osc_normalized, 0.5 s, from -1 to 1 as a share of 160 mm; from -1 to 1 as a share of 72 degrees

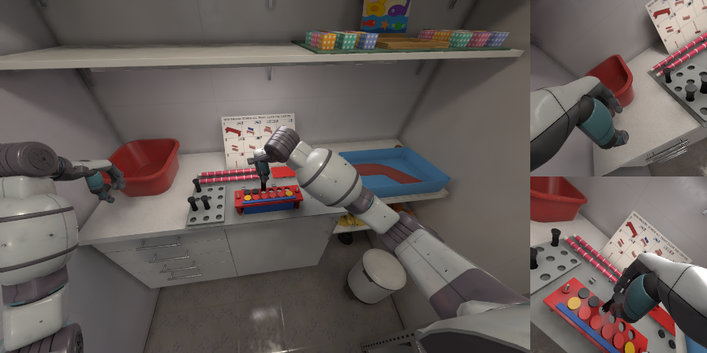R 672 -78 1053, 3 0 -100, 98 20 3, 23, tips 22 35 153, 30 79 154, 6 77 154. L 616 459 1091, -1 0 -100, -100 1 1, 43, tips 21 -26 153, 30 -89 155, 6 -90 154. Base. Head -8 42. Camera 117 -11 1551, 73 -10 -67, -14 -99 0

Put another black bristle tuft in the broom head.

[-0.004, -0.001, -0.320, 0.000, 0.000, 0.000, 1.00, -0.006, 0.013, -0.006, 0.004, -0.011, -0.004, -0.001, -0.011, -0.008, 0.000, 0.000, 0.000, 0.000, 0.000, 0.000, 0.28, 0.000, 0.000, 0.000, 0.000, 0.000, 0.000, 0.000, 0.000, 0.000, 0.000, 0.000, 0.000, 0.000, 0.000]
